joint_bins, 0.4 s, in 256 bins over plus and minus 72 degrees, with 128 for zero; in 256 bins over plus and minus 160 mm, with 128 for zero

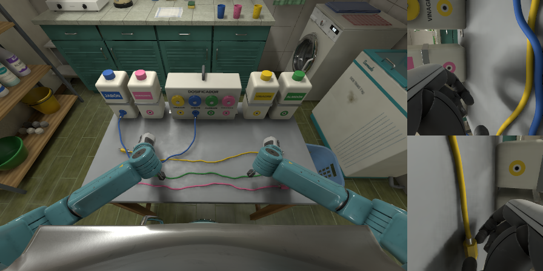R joints 21 37 -55 109 -21 -94 37, 415 -312 7, 2 -71 -71, 100 2 0, 13, tips 17 26 106, 17 66 107, 7 44 74. L joints 17 32 -51 115 -26 -90 24, 423 260 35, 16 69 -70, -98 22 -1, 21, tips 16 -22 106, 17 -72 107, 7 -44 74. Torso joints 384. Base. Head 0 56. Camera 115 0 579, 56 0 -83, 0 -100 0

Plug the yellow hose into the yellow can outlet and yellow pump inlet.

128 128 128 127 127 129 129 16 129 132 128 129 124 128 128 128 128 128 128 128 128 128 128 128 57 128 128 128 128 128 128 128 128 128 128 128 128 128 128 128
